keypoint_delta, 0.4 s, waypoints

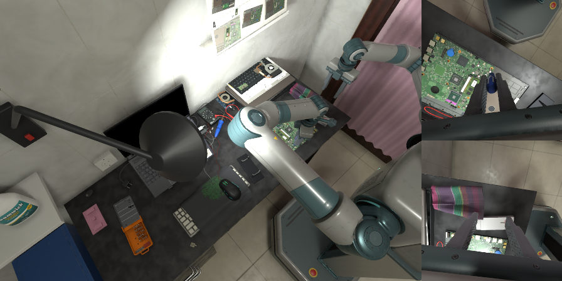R 545 984 785, 0 100 0, 64 0 -77, 60. L 348 1015 530, 0 100 -1, -21 -1 -98, 19. Base. Camera 1131, -5 88 47, 100 5 0

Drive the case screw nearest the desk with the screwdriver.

R500500500 L499502498489500533510499469 B500500500
